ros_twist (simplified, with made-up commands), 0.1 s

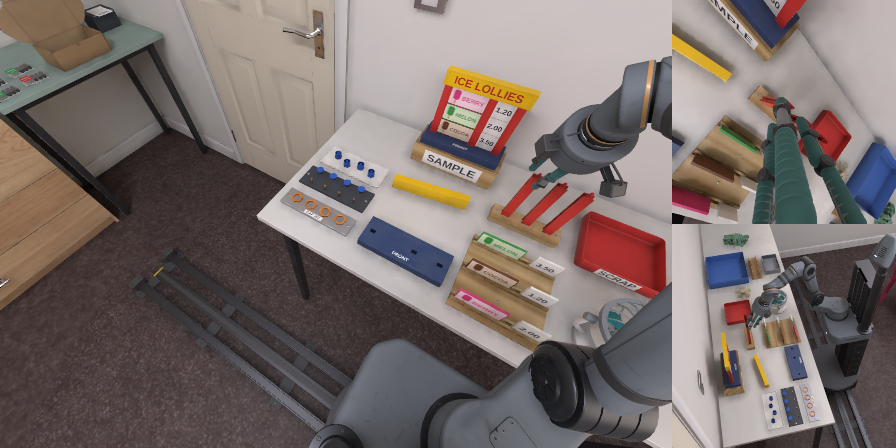R 616 47 204, 45 0 -90, 90 0 45, 36. Base. Camera -2 206 670, 46 29 -84, 54 -84 0

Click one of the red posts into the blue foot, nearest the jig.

twist: {linear: {x: 0.045, y: 0.005, z: -0.112}, angular: {x: -0.06, y: 0.02, z: 0.01}}
gripper: {position: 0.036}
cmd_vel: {linear: {x: 0.000, y: 0.000}, angular: {z: 0.00}}
